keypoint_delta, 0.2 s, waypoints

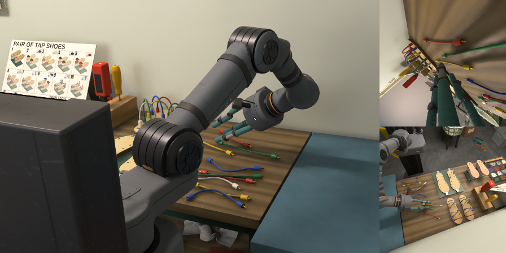R 60 539 1236, -66 55 51, 52 82 -23, 36. Base. Camera 598, -2 39 92, 100 6 0

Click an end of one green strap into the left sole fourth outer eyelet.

R530522500507486516493490507
